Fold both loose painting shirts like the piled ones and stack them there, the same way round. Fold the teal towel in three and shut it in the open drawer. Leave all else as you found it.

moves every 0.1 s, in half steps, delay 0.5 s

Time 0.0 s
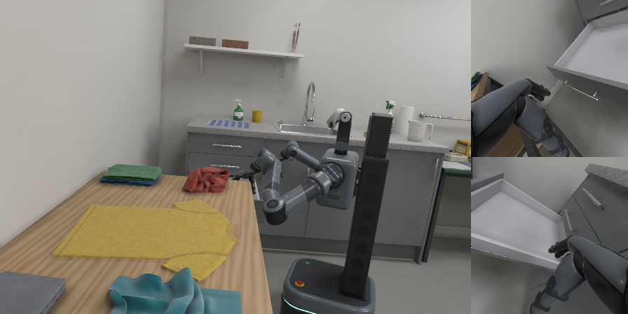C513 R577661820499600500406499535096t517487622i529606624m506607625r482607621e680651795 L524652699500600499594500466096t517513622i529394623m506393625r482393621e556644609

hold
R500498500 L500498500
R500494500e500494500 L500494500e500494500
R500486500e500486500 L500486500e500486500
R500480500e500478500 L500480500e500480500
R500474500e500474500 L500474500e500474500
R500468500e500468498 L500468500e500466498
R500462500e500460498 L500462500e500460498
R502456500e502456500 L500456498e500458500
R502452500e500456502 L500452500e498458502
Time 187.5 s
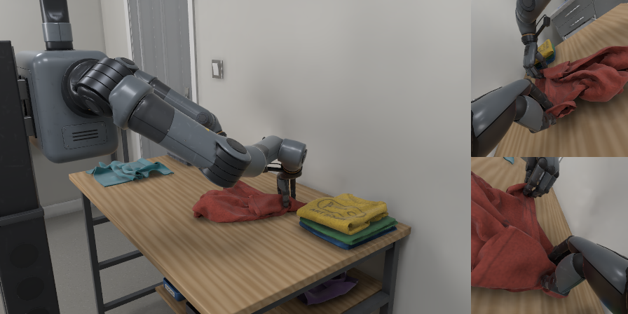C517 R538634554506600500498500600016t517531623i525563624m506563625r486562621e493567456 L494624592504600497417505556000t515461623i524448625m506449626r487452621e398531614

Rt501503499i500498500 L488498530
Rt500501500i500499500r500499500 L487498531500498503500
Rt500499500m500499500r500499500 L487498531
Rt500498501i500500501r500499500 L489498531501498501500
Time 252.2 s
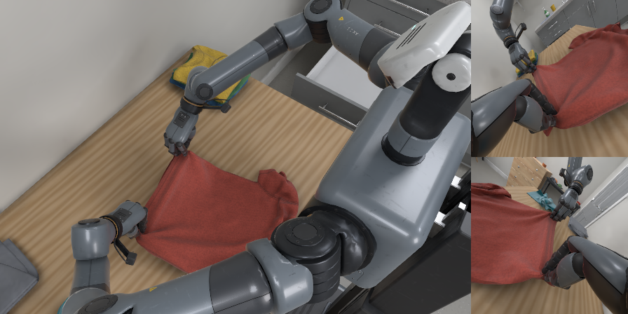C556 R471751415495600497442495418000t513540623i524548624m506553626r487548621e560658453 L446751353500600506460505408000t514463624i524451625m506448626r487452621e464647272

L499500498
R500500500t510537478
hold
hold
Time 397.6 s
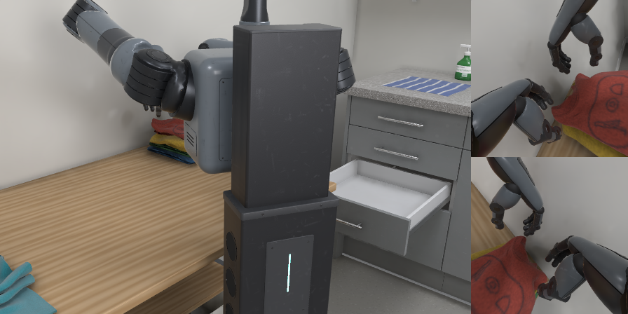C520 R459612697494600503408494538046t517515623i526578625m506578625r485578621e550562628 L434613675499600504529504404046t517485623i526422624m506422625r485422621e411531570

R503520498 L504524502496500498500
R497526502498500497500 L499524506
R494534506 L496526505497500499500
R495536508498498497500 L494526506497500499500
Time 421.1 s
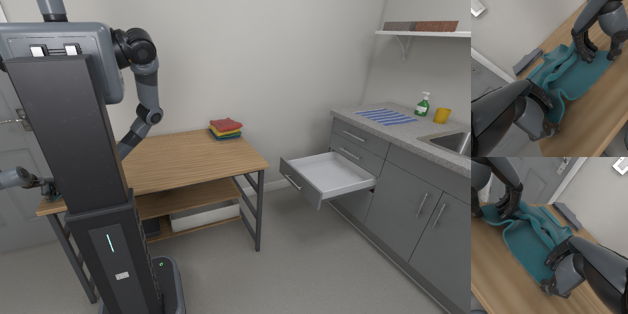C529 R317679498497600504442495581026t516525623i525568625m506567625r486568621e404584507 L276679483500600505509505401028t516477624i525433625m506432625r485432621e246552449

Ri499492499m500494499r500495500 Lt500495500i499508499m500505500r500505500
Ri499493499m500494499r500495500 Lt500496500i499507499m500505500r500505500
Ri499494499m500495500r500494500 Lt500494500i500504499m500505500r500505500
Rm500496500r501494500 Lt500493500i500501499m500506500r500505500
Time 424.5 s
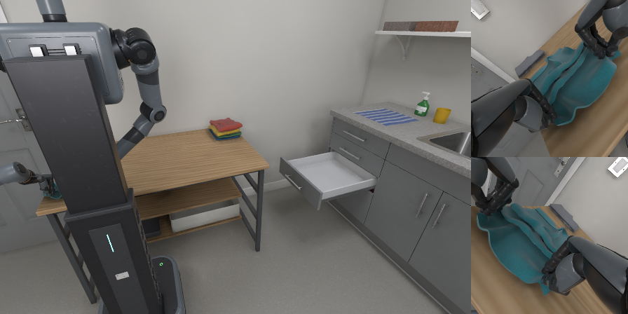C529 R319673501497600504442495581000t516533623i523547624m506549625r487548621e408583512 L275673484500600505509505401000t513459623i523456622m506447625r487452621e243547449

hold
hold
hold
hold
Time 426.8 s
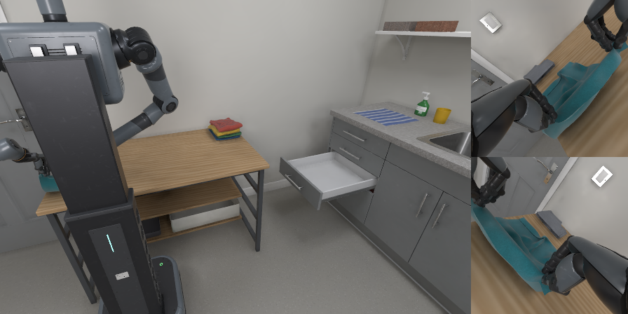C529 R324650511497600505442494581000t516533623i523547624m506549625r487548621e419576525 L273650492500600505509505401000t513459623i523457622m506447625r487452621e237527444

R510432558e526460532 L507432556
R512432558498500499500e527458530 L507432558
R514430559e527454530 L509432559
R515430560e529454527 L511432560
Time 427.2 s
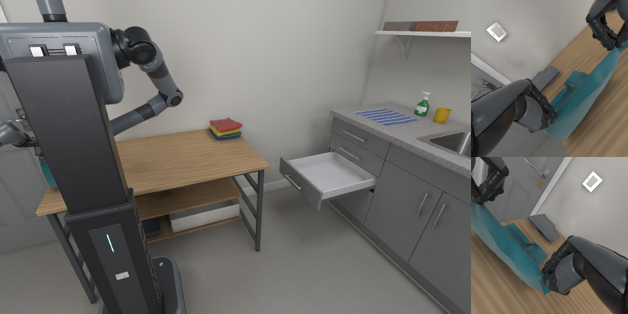C529 R326636520497600505442494581000t516533623i523547624m506549625r487548621e424570532 L274636500500600505510505401000t513459623i523457622m506446625r487452621e236517442

R516430559e528454524 L513432557t510462478
R518432555e527452521 L516432556
R519432553e529452518 L517434552
R523432551e529450513 L518434551
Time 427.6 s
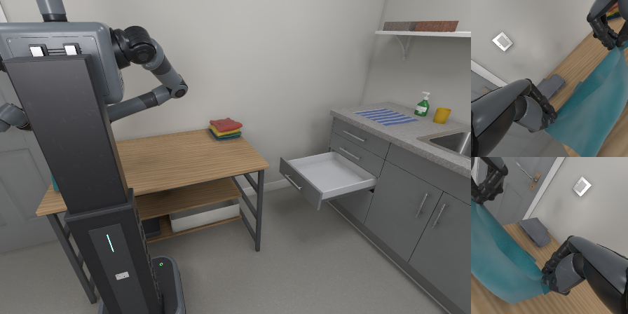C529 R328621532497600504442495581000t516533623i523547624m506549625r487548621e430561539 L275621512500600505510505401000t513458622i523457622m506446626r487452621e237509441

R522436548e530450512 L520436547
R525438547 L523438546
R524440544 L522440544499500502500
R525442543 L523442542
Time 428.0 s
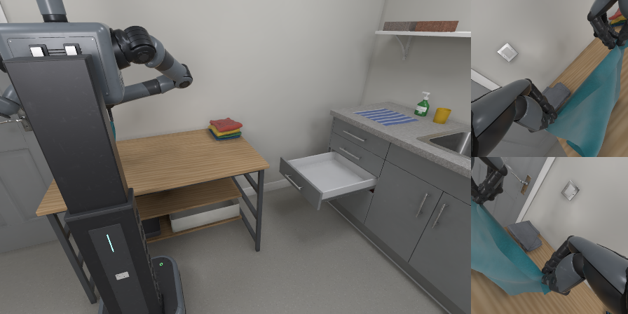C529 R331606545497600504442495581000t516533623i524547624m506549625r487548621e436551544 L278606525500600505510505401000t513458622i523457622m506446626r487452621e237504442

R524446540 L522446539
R525448538 L523450537
R523454533 L521452534e508478532
R522456530 L520456531
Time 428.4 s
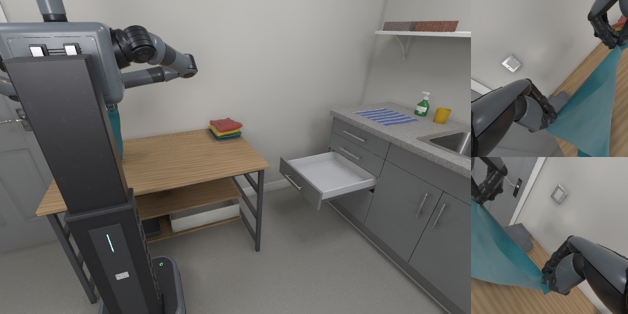C529 R336592556497600504442495581000t516533623i524547624m506549625r487548621e443541547 L283592536501600505510505401000t513458622i523457622m506446626r487452621e237500447

R522460527 L519462528
R519466524e516466495 L516466525
R512480516 L509480514
hold
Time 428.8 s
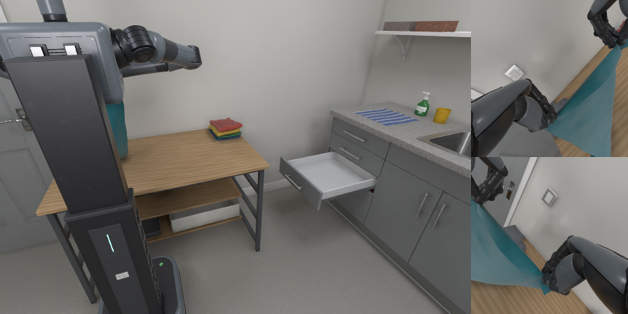C529 R340581564497600504442495581000t516533623i524547624m506549625r487548621e448532547 L287581544500600505510505401000t513458622i523457622m506446626r487452621e238497453

L498500499
hold
hold
hold
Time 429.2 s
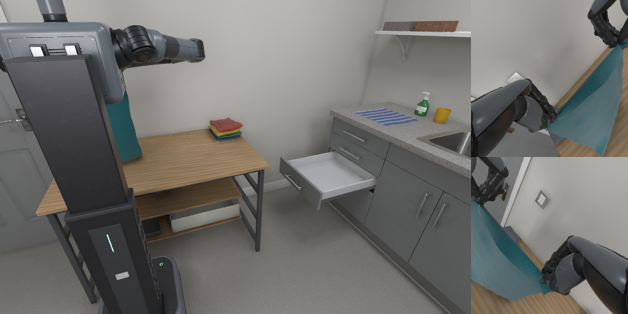C529 R345571571496600504442494581000t516533623i524547624m506549625r487548621e453524546 L292571551500600505510505401000t513458622i523457622m506446626r487452621e240493459

hold
hold
R508488506 L504486505
R514472512 L508470511
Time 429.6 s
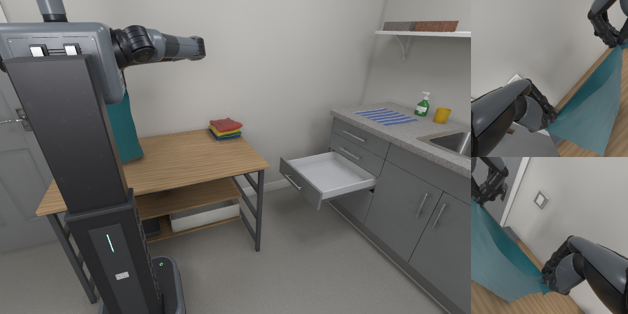C529 R345570572497600505442494581000t516533623i524547624m506549625r487548621e453523545 L292570552500600505510505401000t513458622i523457622m506446626r487452621e240492459

R518460517 L514460516
R521456520 L516456520m500517491
R523452526 L518452526
R524450531 L521450529
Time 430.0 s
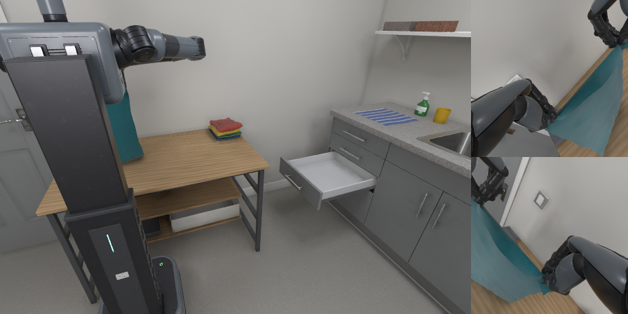C529 R346570572497600505442494581000t516533623i524547624m506549625r487548621e453523545 L293570552500600505510505401000t513458622i523457622m506446626r487452621e240492459

R524448536 L521448534e516472529
R525450538498502499500 L520450535e520470531
R524450540 L520452540
R523454542500500500500 L519456542501500503500
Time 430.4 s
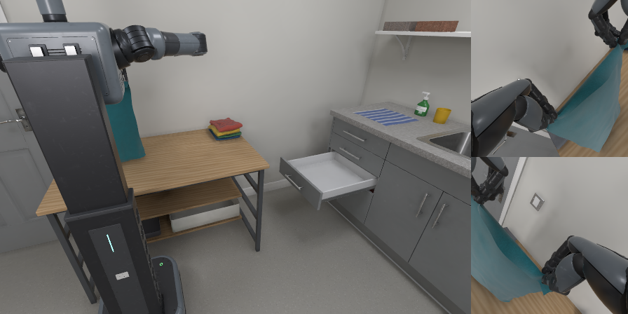C529 R348564574496600505442494581000t516533623i524547624m506549625r487548621e456518544 L295563555500600505510505401000t513458622i523457622m506445626r487452621e241489462

R520460543 L517460541
R521466541 L515464540
R519470537 L512470536
R514474533 L510476532
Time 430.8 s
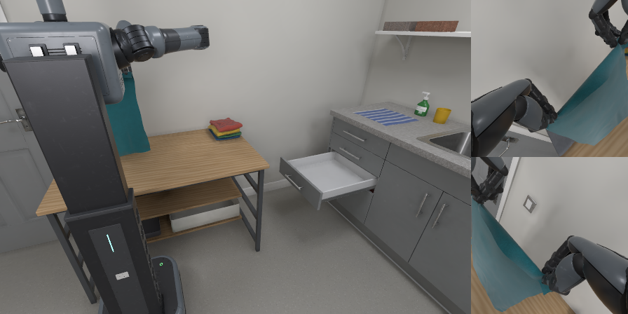C529 R353553581497600505442494581000t516533623i524547624m506549625r487548621e459511541 L300552562500600505510505401000t513458622i523457622m506445626r487452621e244484468

R508488520 L504488518
L499496506
R500500500
hold
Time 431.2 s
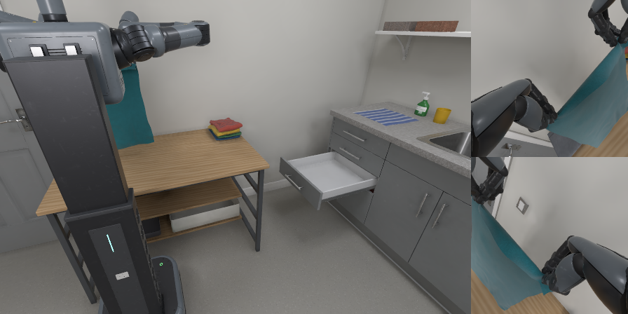C529 R358543591496600504442494581000t516533623i524547624m506549625r487548621e460507540 L304542571500600505510505401000t513457622i523457622m506445626r487452621e248480475

hold
hold
L497502501500500500500
R504502502
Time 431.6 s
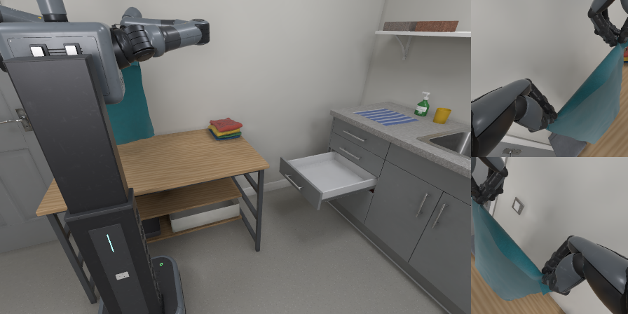C529 R360539596496600504442494581000t516533623i524547624m506549625r487548621e460507541 L306539576500600505510505401000t513457622i523457622m506445626r487452621e251479479

R503502504 L499500502
R506500514 L500498513
R507498529 L503498529
R510496541e492498507 L506498540
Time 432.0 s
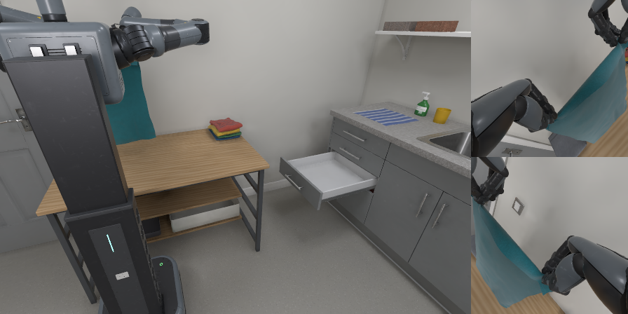C529 R359539595496600505442494581000t516533623i524547624m506549625r487548621e460507541 L306539576500600505510505401000t513457622i523457622m506445626r487452621e251479479

R510498549e488498510 L505500546
R508500549e487502511 L504500548
R508500549 L503500549
R507498551500500500500 L502500551e525500534
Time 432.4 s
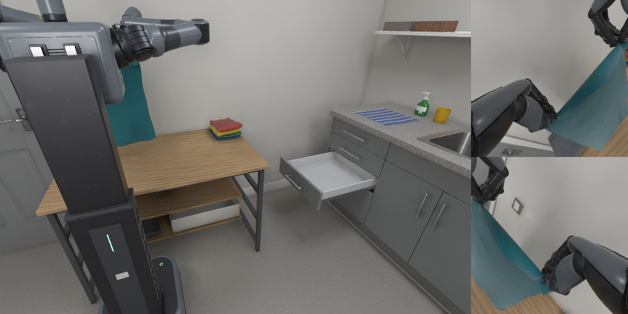C529 R360539596496600505442494582000t516533623i524547624m506549625r487548621e460507541 L306539577500600505509505401000t513457622i523457622m506445626r487452621e251479480

R504498552 L500500552
R500500555 L496500554
R498502560 L494502558
R495504565502500501500 L489504564504500500500
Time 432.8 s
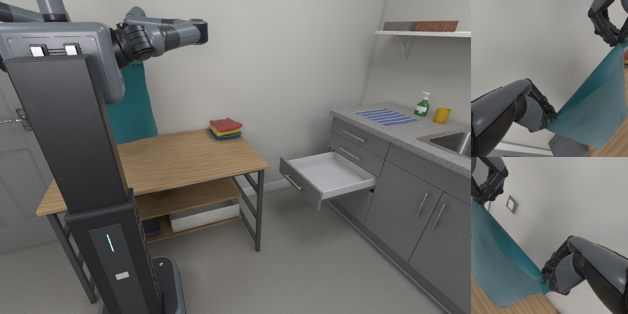C529 R361538606496600504442494582000t516533623i524547624m506549625r487548621e458507542 L308538586500600505509505401000t513457622i523457622m506445626r487452621e255479487

R490506570505500503500 L486506569507500499500
R486512574507500504500 L481512574509498500500e530520537
R485518576507500504500 L480518576511498501500
R488524561509500505500 L484524560510500503500
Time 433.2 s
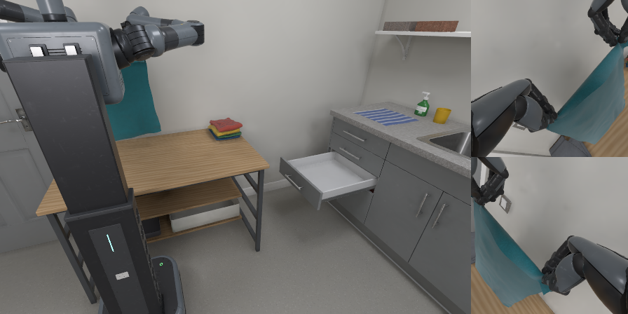C529 R362538617496600504442495581000t516533623i524547624m506549625r487548621e453508546 L308537597500600505509505401000t513457622i523457622m506445626r487452621e261480495

R492530541509500505500e485510508 L488532539508500502500
R500544513e503514499 L494544511506500501500e502514508
R507558488 L502558488e488522501
R512572473503502499500 L508570472e480530496
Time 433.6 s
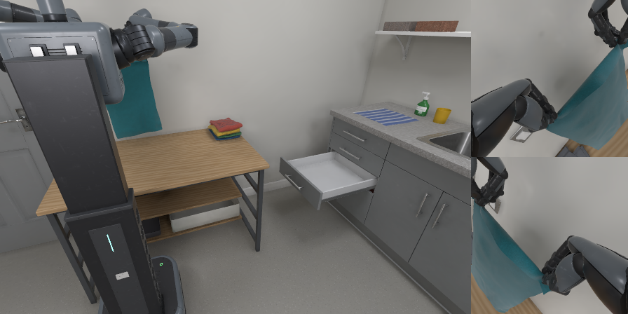C529 R360539631495600506442492581000t516533623i524547624m506549625r487548621e445511551 L306539612500600508509508401000t513457622i523457622m506445626r487452621e266484503

R512576468 L509576466e480530496
R513574466 L510574464e479528493
R514568465498500499500 L511568463e480524491
R515560458496500498500 L512560456498500499500
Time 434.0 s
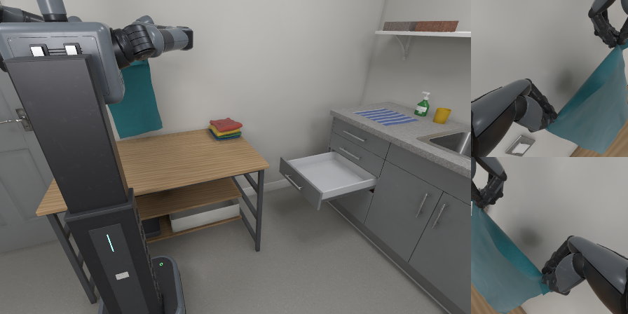C529 R357545641492599511442487581000t516533623i524547624m506549625r487548621e440514553 L304545621499599513509513401000t513457622i523457622m506445626r487452621e270488508

R518556453496500498500 L516556449
R519552447496500498500 L516552445496500500500
R521550443 L517550443
R520550445496500498500 L518550444497500501500
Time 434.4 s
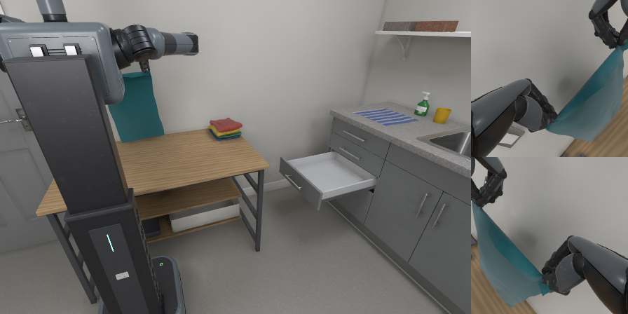C529 R360561634492599512443486581000t516533623i524547624m506549625r487548621e447520550 L306561615499599513509513401000t513457622i523457622m506445626r487452621e266494507

R519550447 L518550444497500501500e487516491
R518550449 L517548448496500500500
R517550450496500498500 L516550449
R518548453 L515548451
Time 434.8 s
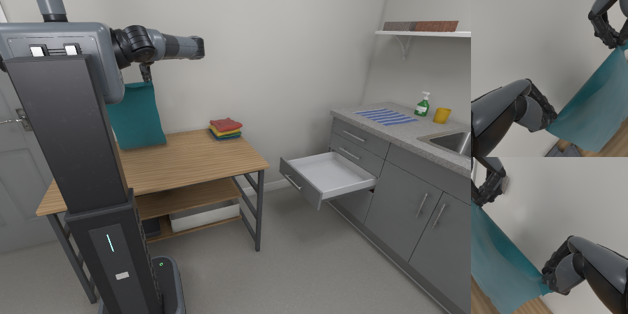C529 R364573624493599510443488581000t516533623i524547624m506549625r487548621e454523545 L310573605499599512509512401000t513457622i523457622m506445626r487452621e262499505

R517548455 L514548453498500499500
R516548457499500497500 L515546456
R515546458 L514544457497500501500e500524500
R517546459498500499500 L514544457e499520502
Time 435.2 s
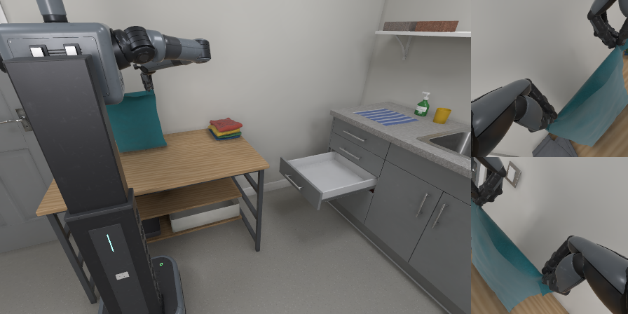C529 R368584612494599508443490581000t516533623i524547624m506549625r487548621e461526539 L314584593499600510509510401000t513457622i523457622m506445626r487452621e259503503

R516544461 L514544460
R515542463498500499500 L516540461498500499500
R514540465 L514538462
R513536466498500499500 L510538464
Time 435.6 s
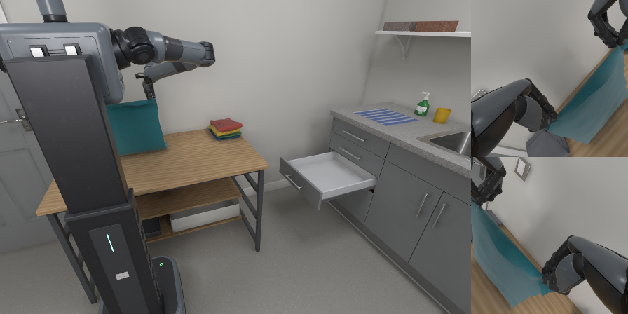C529 R372594602495600507443492581000t516533623i524547624m506549625r487548621e465529535 L318594583500600509509509401000t513457622i523457622m506445626r487452621e257510501

R512536468 L509536466497500501500
R512534470 L510532469e505518503
R511532472 L511530472e505516503
R511528474498500499500 L510528473
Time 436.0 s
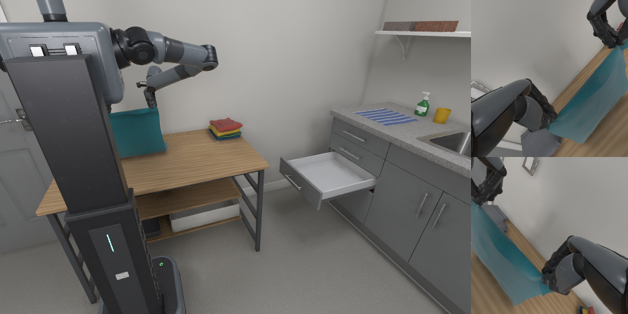C529 R375604593496600506443493582000t516533623i524547624m506549625r487548621e468532530 L322603574500600507509507401000t513457622i523457622m506445626r487452621e257516501

R510526478 L509526475
R506516485 L504516484498500499500
L500506496
R499500502
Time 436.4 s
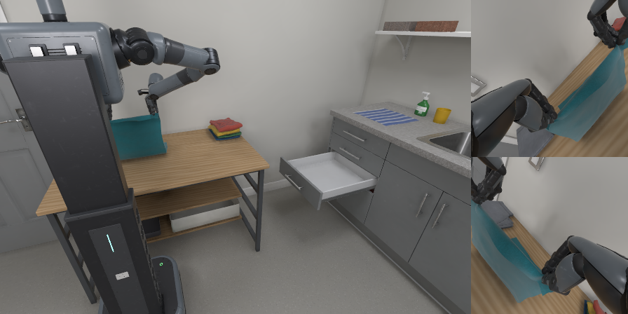C529 R377611587496600505443494582000t516533623i524547624m506549625r487548621e470535526 L324610567500600506509506401000t513457622i523457622m506445626r487452621e257521501

hold
hold
L498498499
hold
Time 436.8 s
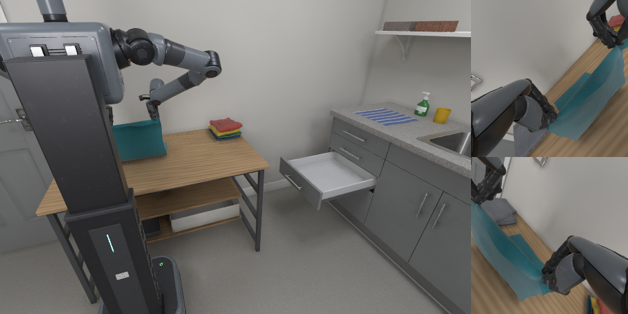C529 R379617581496600504443494582000t516533623i524547624m506549625r487548621e471537523 L326616562500600506509506401000t513457622i523457622m506445626r487452621e257525500

hold
hold
R506510485 L504512488
R512522470501502498500 L508522477500502500500
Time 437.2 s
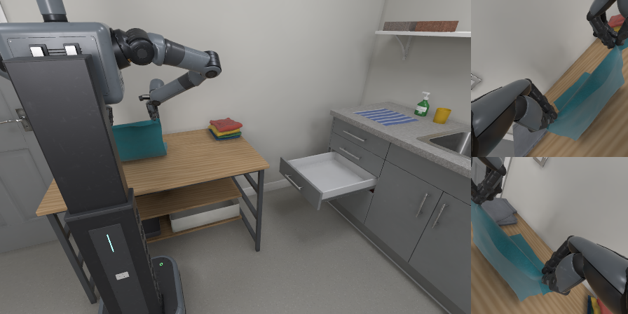C529 R379617582496600504443494582000t516533623i524547624m506549625r487548621e471538523 L326617562500600505509505401000t513457622i523457622m506445626r487452621e257525500

R517530459500504500500 L512530468
R518534453500504500500 L514534462502504501500
R519540447500504500500e512514468 L515542456e506528497
R518546444500504500500e512518465 L515546454500504500500
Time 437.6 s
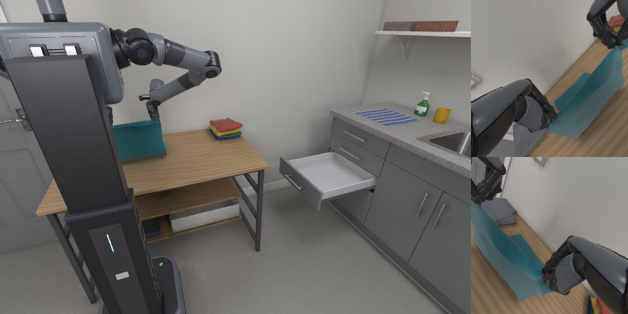C529 R379617582496600504443494582000t516533623i524547624m506549625r487548621e471538523 L326616562500600505509505401000t513457622i523457622m506445626r487452621e257525500

R519550442500504500500e510524460 L516548452500506500500
R519554442500504500500e508528455 L517552448500506500500
R519554442e506528455 L518554444
R519556442500502500500e504528454 L518556441
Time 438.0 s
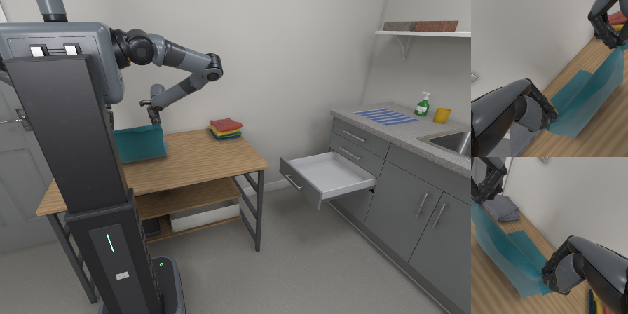C529 R382623574497600504444495583000t516533623i523547624m506549625r487548621e474540518 L328622556500600506507506400000t513457622i523457622m506445626r487452621e257530499

R518556444e502528454 L518556441
R515554447e498526456 L515554447
R513554450e498526458 L513554450
R513550455e497524460 L513548455
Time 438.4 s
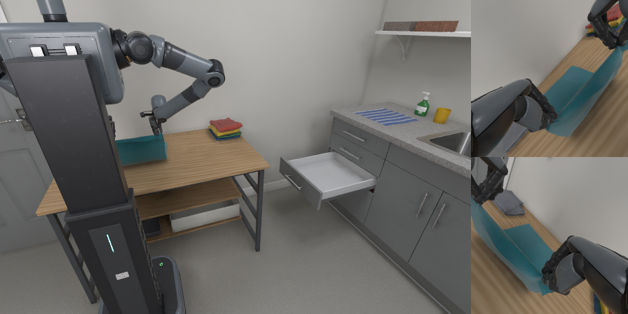C529 R387634561497600504447495585000t516533623i523547624m506549625r487548621e476545509 L332633545500600506503506400000t513457622i523457622m506445626r487452621e259538498

R510544460e495520463 L511542458
R508534468e494516469 L509534466
R506520480e498508483 L504522480
Re500502496
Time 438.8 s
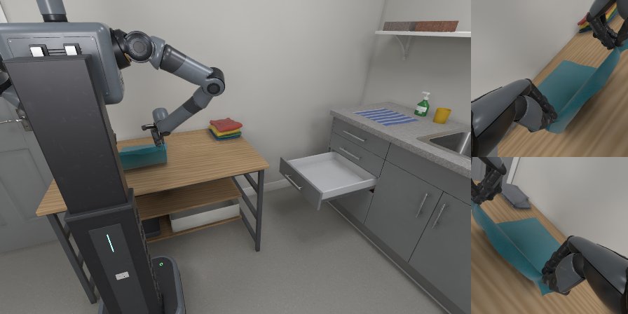C529 R391646549497600504448495585000t516533623i523547624m506549625r487548621e476552499 L336645533500600506503506400000t513457622i523457622m506445626r487452621e263549495

hold
R499500502
hold
hold
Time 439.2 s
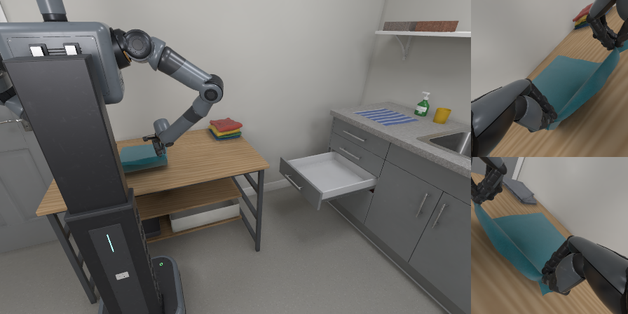C529 R393655540498600504448495585000t516533623i523547624m506549625r487548621e475556492 L339655524500600506503506400000t513457622i523457622m506445626r487452621e266556492

R500498500502500501500
hold
hold
hold
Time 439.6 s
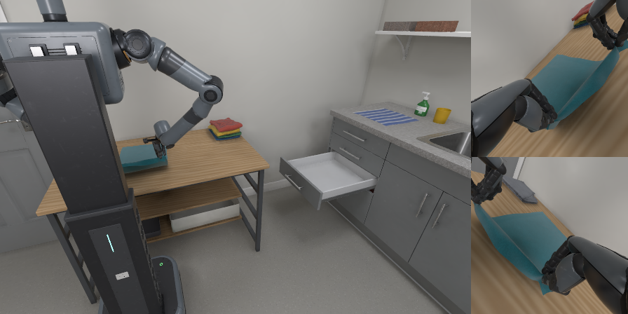C529 R393656539498600504448495585000t516533623i523547624m506549625r487548621e475557491 L339656523500600506503506400000t513457622i523457622m506445626r487452621e267557491

R501498503 L499498502
R498494512 L496494512
R494488524 L492490523
R490486531 L489488533
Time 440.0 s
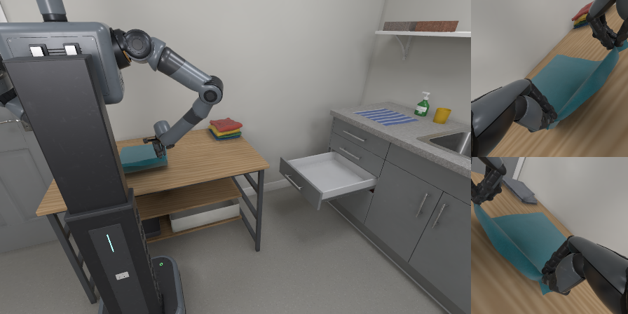C529 R393656539497600505448494585000t516533623i523547624m506549625r487548621e475557491 L339656523500600506503506400000t513457622i523457622m506445626r487452621e267557491

R490488536 L489488537
R489492542 L487492541
R489496546e489502537 L485496544e500482516
R487498550 L485500549
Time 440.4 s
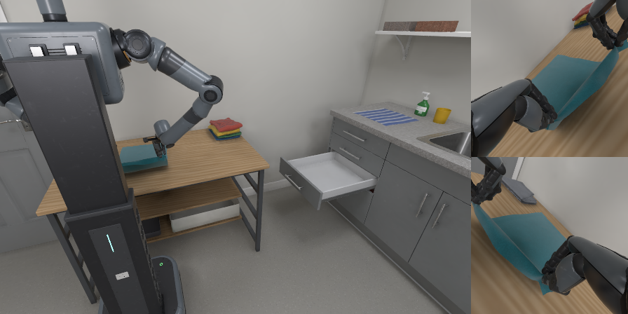C529 R393655540497600505448494585000t516533623i523547624m506549625r487548621e475557491 L339655524500600506503506400000t513457622i523457622m506445626r487452621e266556492

R487502554 L486504552
R485504553498500499500 L485506553
R485506553 L485506553497502501500e509490516
R486512552495500497500 L485514553495502502500e514488521
